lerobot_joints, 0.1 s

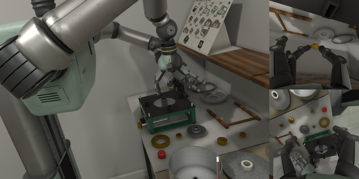R joints 120 -13 -111 94 -59 27 22, 409 146 1094, 0 0 -100, -100 5 0, 99, tips 0 -59 145, 23 58 147, 0 58 147, -23 58 147. L joints 56 80 -79 119 -38 -45 40, 542 433 979, 62 20 -76, -36 93 -5, 21, tips 0 22 145, 23 -78 145, 0 -17 146, -23 -77 145. Torso joints 841. Base. Camera 338 -659 1448, -9 92 -38, 99 3 -17
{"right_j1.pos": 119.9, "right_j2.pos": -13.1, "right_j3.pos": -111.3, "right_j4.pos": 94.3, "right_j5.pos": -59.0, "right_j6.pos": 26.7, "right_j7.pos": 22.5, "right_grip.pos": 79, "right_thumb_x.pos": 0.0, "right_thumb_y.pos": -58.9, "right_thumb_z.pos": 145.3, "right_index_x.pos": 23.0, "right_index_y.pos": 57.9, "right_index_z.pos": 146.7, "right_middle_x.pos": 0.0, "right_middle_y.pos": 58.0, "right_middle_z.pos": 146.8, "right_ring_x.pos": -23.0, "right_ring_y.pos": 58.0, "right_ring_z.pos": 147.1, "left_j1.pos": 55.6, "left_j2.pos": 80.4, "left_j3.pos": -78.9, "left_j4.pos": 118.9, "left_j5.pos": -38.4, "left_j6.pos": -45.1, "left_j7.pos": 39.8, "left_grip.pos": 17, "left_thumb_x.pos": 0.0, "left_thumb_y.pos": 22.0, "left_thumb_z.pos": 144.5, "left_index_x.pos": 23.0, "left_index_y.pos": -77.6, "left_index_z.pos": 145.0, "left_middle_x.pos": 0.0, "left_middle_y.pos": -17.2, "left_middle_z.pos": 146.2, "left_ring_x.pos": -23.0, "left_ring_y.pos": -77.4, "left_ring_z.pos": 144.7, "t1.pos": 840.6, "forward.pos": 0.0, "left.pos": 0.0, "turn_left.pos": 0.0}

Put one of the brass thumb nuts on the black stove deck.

{"right_j1.pos": 119.9, "right_j2.pos": -13.0, "right_j3.pos": -111.3, "right_j4.pos": 94.3, "right_j5.pos": -58.9, "right_j6.pos": 26.7, "right_j7.pos": 22.4, "right_grip.pos": 79, "right_thumb_x.pos": 0.0, "right_thumb_y.pos": -59.0, "right_thumb_z.pos": 145.2, "right_index_x.pos": 23.0, "right_index_y.pos": 57.6, "right_index_z.pos": 146.6, "right_middle_x.pos": 0.0, "right_middle_y.pos": 57.5, "right_middle_z.pos": 146.7, "right_ring_x.pos": -23.0, "right_ring_y.pos": 57.6, "right_ring_z.pos": 147.0, "left_j1.pos": 54.1, "left_j2.pos": 87.2, "left_j3.pos": -78.5, "left_j4.pos": 122.7, "left_j5.pos": -38.9, "left_j6.pos": -47.9, "left_j7.pos": 46.0, "left_grip.pos": 5, "left_thumb_x.pos": 0.0, "left_thumb_y.pos": 12.4, "left_thumb_z.pos": 141.7, "left_index_x.pos": 23.0, "left_index_y.pos": -77.4, "left_index_z.pos": 145.1, "left_middle_x.pos": 0.0, "left_middle_y.pos": -4.2, "left_middle_z.pos": 141.2, "left_ring_x.pos": -23.0, "left_ring_y.pos": -77.4, "left_ring_z.pos": 144.7, "t1.pos": 840.6, "forward.pos": 0.0, "left.pos": -0.1, "turn_left.pos": 0.0}
